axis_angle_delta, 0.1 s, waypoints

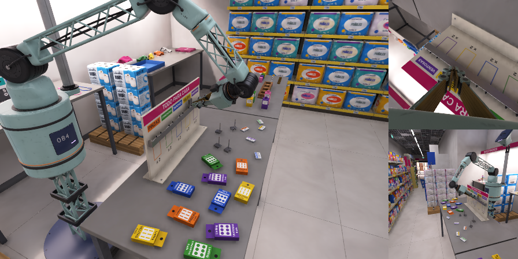R 622 461 1097, -82 29 -50, 0 -87 -49, 3. Base. Camera 1067 -562 1574, -36 79 -50, 91 41 -1

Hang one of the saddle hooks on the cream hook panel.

position: 0.0 0.0 -2.0; gripper: 0.0
